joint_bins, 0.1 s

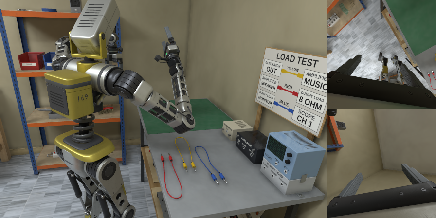R joints 41 31 -24 117 -5 10 -29, 460 -95 556, 33 60 73, -53 -52 67, 110. L joints 116 58 -96 110 108 -100 53, 394 248 322, 0 0 -100, 0 -100 0, 110. Torso joints 467. Base. Camera -534 -800 630, 76 54 -37, 59 -81 3

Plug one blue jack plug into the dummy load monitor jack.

111 130 144 134 141 107 141 255 128 128 128 128 128 128 128 255 128 128 128 128
